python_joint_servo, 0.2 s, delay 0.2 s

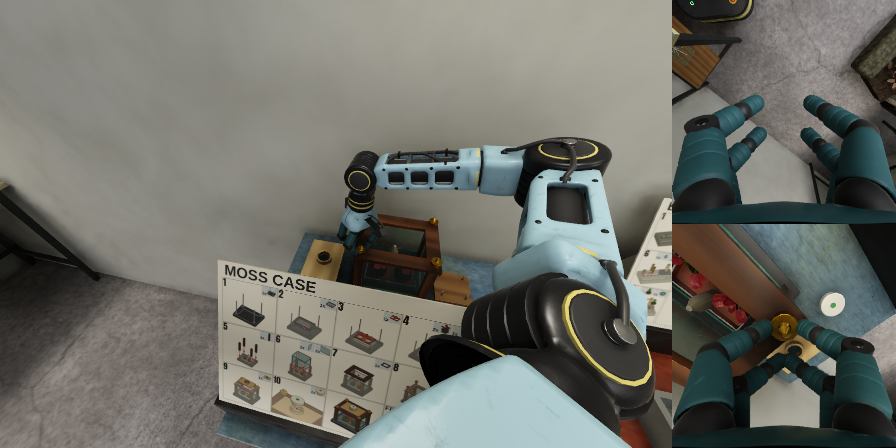R joints 108 77 -121 110 89 -76 -53, 424 -368 200, 0 0 -100, 10 100 0, 18, tips 19 -17 130, 19 18 130, -19 6 128, -19 -4 128. L joints 125 76 -123 103 -82 88 109, 444 393 297, 1 0 -100, 10 100 0, 36, tips 19 26 131, 19 -26 131, -19 -26 131, -19 26 131. Torso joints 795. Base. Head -39 44. Camera 117 -51 698, 56 -45 -70, -62 -78 0
right.servo_j([1.890, 1.350, -2.116, 1.913, 1.560, -1.324, -0.926])
right.gripper.move(0.018)
right.move_thumb(0.019, -0.017, 0.130)
right.move_index(0.019, 0.018, 0.130)
right.move_middle(-0.019, 0.006, 0.128)
right.move_ring(-0.019, -0.004, 0.128)
left.servo_j([2.177, 1.325, -2.152, 1.804, -1.435, 1.542, 1.909])
left.gripper.move(0.036)
left.move_thumb(0.019, 0.026, 0.131)
left.move_index(0.019, -0.026, 0.131)
left.move_middle(-0.019, -0.026, 0.131)
left.move_ring(-0.019, 0.026, 0.131)
torso.move(0.795)
base.move(0.000, 0.000, 0.000)
head.move(-0.675, 0.769)

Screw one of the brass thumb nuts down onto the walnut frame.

right.servo_j([1.922, 1.422, -2.139, 1.943, 1.533, -1.340, 0.135])
right.gripper.move(0.003)
right.move_thumb(0.019, 0.006, 0.119)
right.move_index(0.019, -0.019, 0.108)
right.move_middle(-0.019, -0.021, 0.109)
right.move_ring(-0.019, 0.023, 0.108)
left.servo_j([2.177, 1.324, -2.153, 1.803, -1.435, 1.541, 1.909])
left.move_ring(-0.019, 0.025, 0.131)
